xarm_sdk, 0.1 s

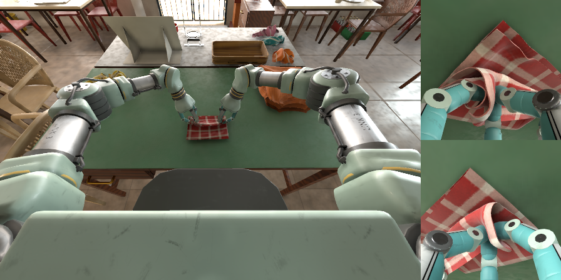R 555 -57 831, -17 34 -92, -94 -32 6, 0, tips 0 -8 144, 10 3 144, -6 1 143. L 551 79 832, -17 -34 -92, 95 -31 -6, 0, tips 0 8 142, 9 -3 142, -6 -1 141. Base. Head 0 58. Camera 97 0 1388, 52 0 -85, 0 -100 0
right.set_servo_cartesian([554.5, -56.8, 831.4, 176.4, 22.2, -72.4])
right.set_gripper_position(0)
right.move_thumb(0.0, -7.7, 144.4)
right.move_index(9.7, 2.9, 144.4)
right.move_middle(-5.9, 1.0, 142.8)
left.set_servo_cartesian([550.9, 79.4, 832.4, -176.3, 22.3, 73.1])
left.set_gripper_position(0)
left.move_thumb(0.0, 8.1, 142.3)
left.move_index(9.0, -2.6, 142.0)
left.move_middle(-6.2, -0.5, 141.2)
base.move(0.0, 0.0, 0.0)
head.move(0.0, 58.0)

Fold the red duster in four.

right.set_servo_cartesian([555.4, -57.6, 829.0, 176.6, 21.8, -72.4])
right.set_gripper_position(201)
right.move_thumb(0.0, 17.5, 125.7)
right.move_index(-24.7, -14.6, 114.5)
right.move_middle(24.1, -14.0, 115.8)
left.set_servo_cartesian([551.7, 81.0, 828.6, -176.4, 22.0, 73.1])
left.set_gripper_position(134)
left.move_thumb(0.0, -12.2, 128.1)
left.move_index(-20.0, 11.3, 118.9)
left.move_middle(20.4, 11.7, 118.5)
head.move(-0.2, 57.9)
